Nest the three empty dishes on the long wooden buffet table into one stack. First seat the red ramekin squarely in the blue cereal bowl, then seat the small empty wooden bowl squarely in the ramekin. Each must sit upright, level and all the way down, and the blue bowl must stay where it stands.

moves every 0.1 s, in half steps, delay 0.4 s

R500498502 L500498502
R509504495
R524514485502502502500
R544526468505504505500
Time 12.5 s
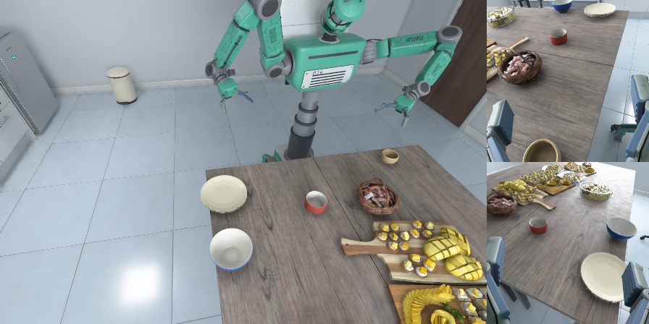C544 R499636473550536421414510451116e520547511 L674659493426538444437492577116e761599582

R561538456507506507500
R570546451509506507500
R574548448509506505500
R574548446509506507500
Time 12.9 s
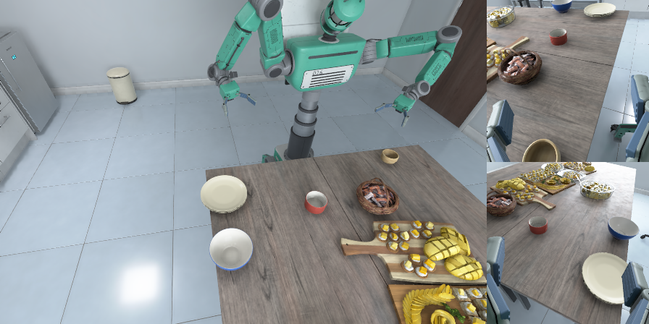C544 R503639471549537421413510451116e522548510 L674659493427538444437492577116e761599582

R574548446509508507500
R574548446509508507500
R574548446509506507500
R574548446509506507500
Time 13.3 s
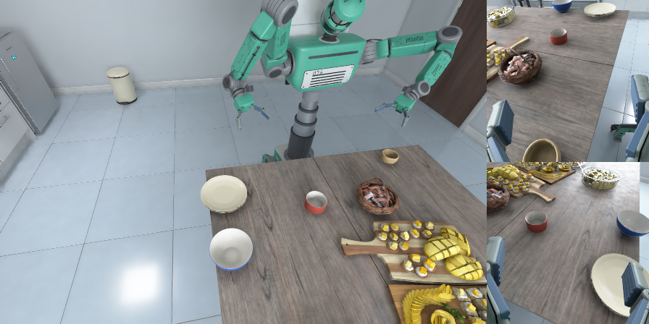C544 R518649459543544421411509456116e534551503 L674660493427538444437492577116e761599582

R576548446509508507500
R574548444507508507500e577536490
R574548444507506507500
R574550444509506505500
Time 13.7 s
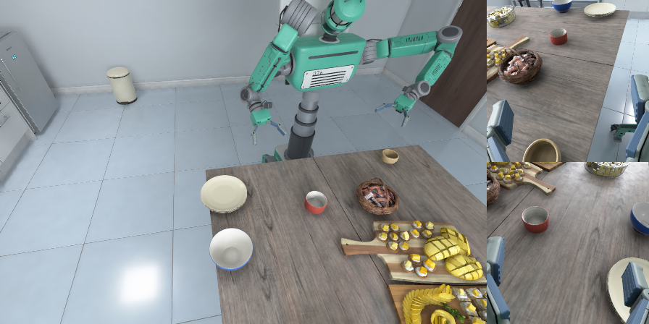C544 R534661447537552423408507461116e550557496 L675660493427538444437492577116e761599582

R574548444509506507500
R574548444509508507500
R574548444507508507500e535534491
R570546447507506505500e516530486
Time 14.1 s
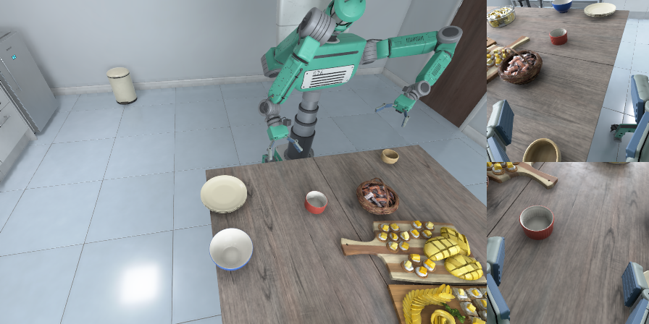C544 R550672434530558425406505466116e567565493 L675660493426538444437492577116e761599582

R564544447509506505500e523536487
R555536457507504505500e529538492
R542524468504504503500e524532495
R522514483e514520496
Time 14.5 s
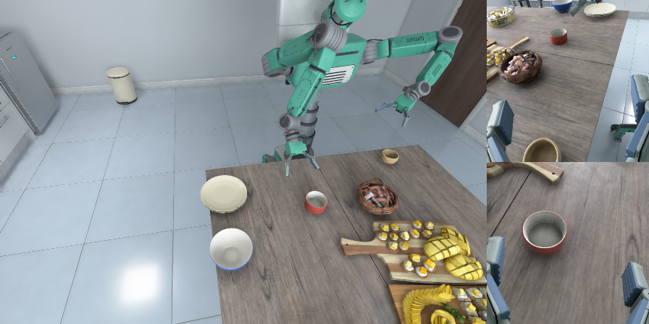C544 R566683422523564427404502471116e580573493 L675660493426538444437491577116e761599582

R507502493e503510496
R498498500500500500500
hold
hold
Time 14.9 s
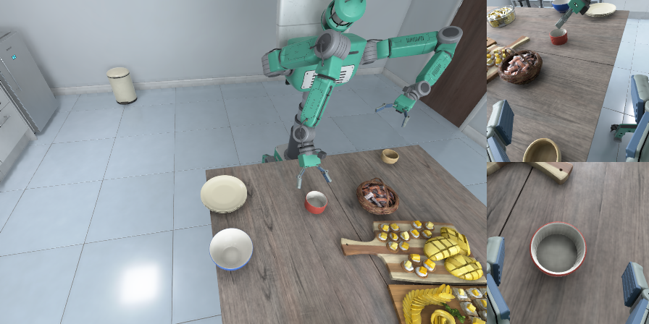C544 R577691413519568430403500474116e584580491 L675660493426538444437491577116e761599582

hold
hold
R494494501
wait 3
R505512491500500500497
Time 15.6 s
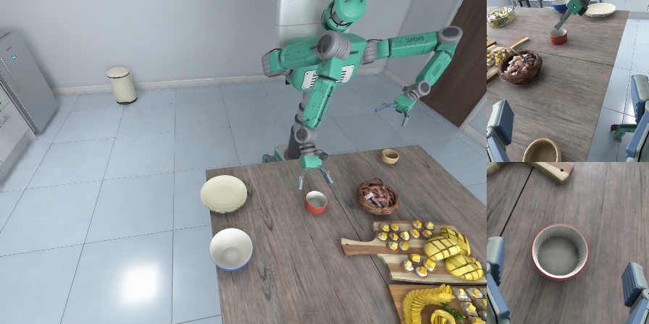C544 R578691413519569430403500474116e585581491 L675660493426538444437492577116e761599582

R512526482500500500493
R513536478
R513538478500500500492
R508540485
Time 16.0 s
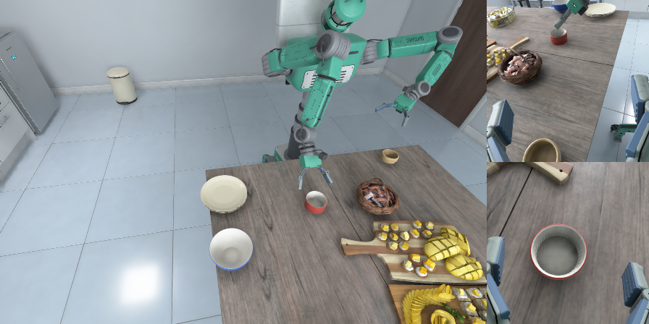C544 R577691412519568430403500474116e585582490 L675660493426538444437492577116e761599582

R503538492
R499534496
R498528498e500532486
R498516500e497520490
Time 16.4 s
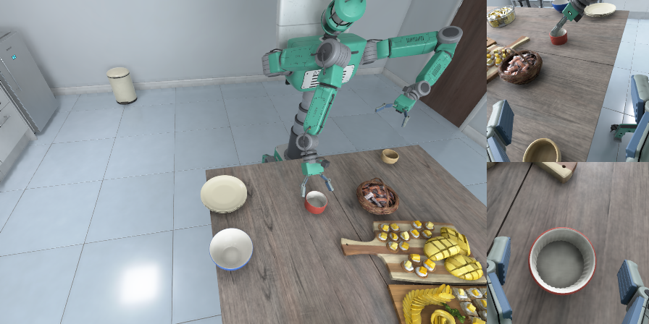C544 R581699407519569430403500474108e587590486 L675660493426538444437492577116e761599582

R498504500498500500497e499510496
R498498502e500504498
R498496502500500500460e500502498
R498498502502500500460
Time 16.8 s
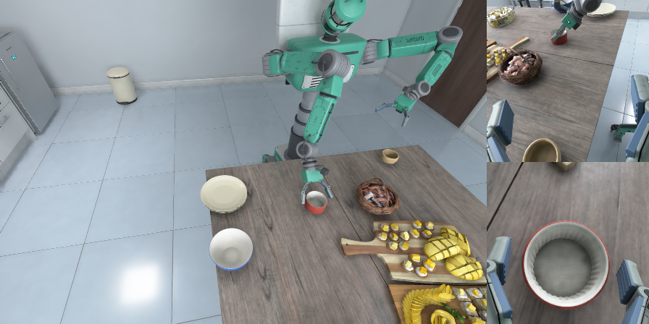C544 R581706406519569430403500474108e587596485 L675660493426538444437491577116e761599582

R498498500500500500465
hold
hold
hold
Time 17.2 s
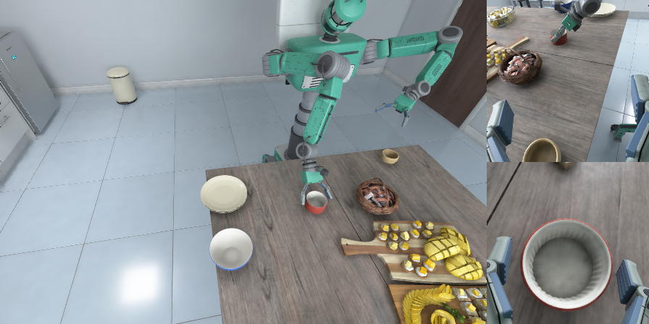C544 R581707406518568429403500474101e587596484 L675660493426538444437491577116e761599582

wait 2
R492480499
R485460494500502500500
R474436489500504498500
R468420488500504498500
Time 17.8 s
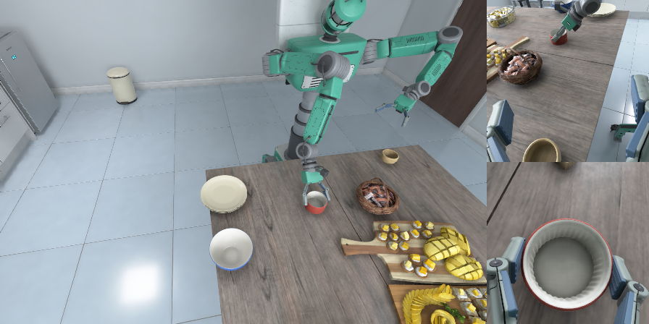C544 R581707406518569430403500474088e587596484 L675660493426538444437491577116e761599582

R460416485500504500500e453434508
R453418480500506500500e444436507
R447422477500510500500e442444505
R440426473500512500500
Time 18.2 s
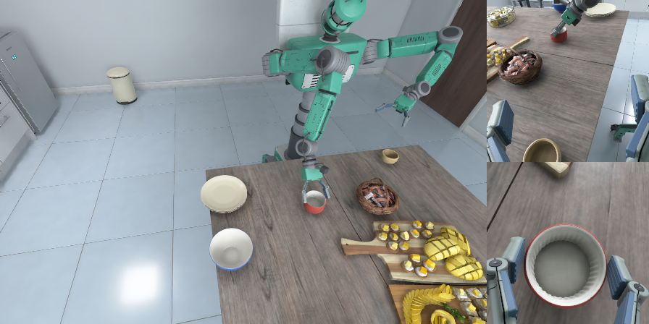C544 R577697405517568429403500476089e583586486 L675660493426538444437492577116e761599582

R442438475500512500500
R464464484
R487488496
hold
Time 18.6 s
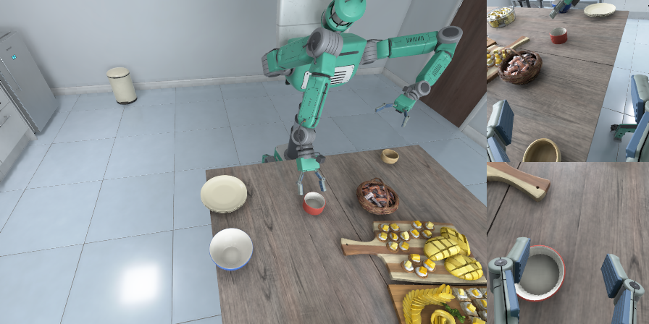C544 R569682401514568428402500481069e574576487 L675660493426538444437491577116e761599582

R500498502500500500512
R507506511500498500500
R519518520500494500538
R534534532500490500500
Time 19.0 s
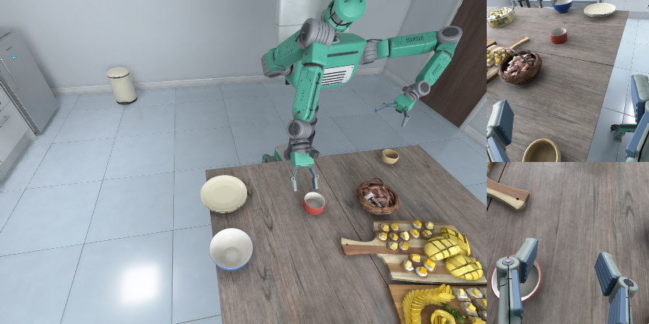C544 R561674397510568428401500486066e567570488 L675660493426538444437492577116e761599582

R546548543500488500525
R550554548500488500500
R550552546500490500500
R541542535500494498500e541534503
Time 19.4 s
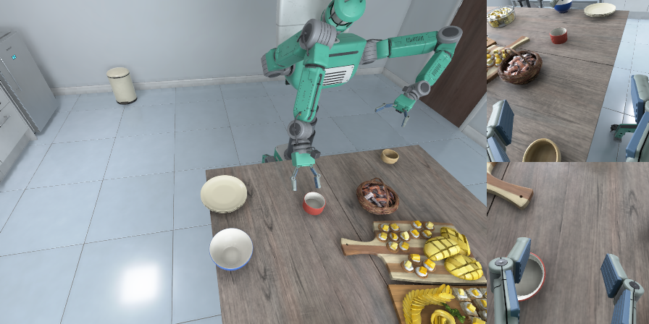C544 R563676399512568428401500484091e569571488 L675660493426538444437492577116e761599582

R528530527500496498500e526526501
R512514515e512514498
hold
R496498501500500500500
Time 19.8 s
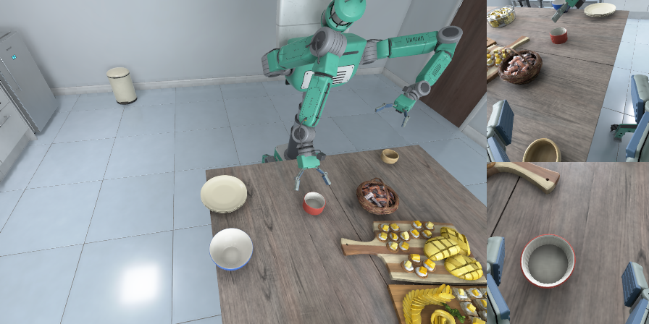C544 R575689409518569430403500475116e583580490 L675660493426538444437492577116e761599582

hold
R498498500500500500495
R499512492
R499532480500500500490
